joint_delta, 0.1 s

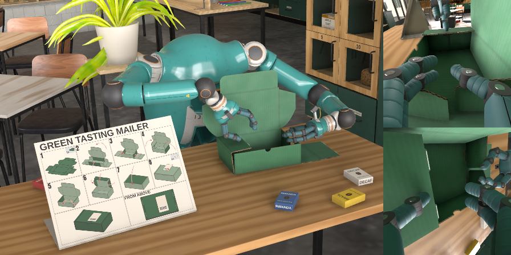R joints 99 68 -63 112 107 -57 -16, 480 -33 903, 1 63 -78, 20 76 61, 49, tips 0 -33 145, 12 33 146, -12 33 147. L joints 55 54 -23 83 138 -76 -2, 502 132 861, -15 -98 -14, -98 17 -13, 17, tips 0 14 143, 12 -21 146, -12 -19 145. Torso joints 375. Base. Camera 2121 -964 1608, -86 38 -34, 42 90 -5

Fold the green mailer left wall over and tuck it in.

R434590567528587524408504t500496501i500500500m500500500 L494492494487496494495509t500508502i500500500m500497501 B500500500
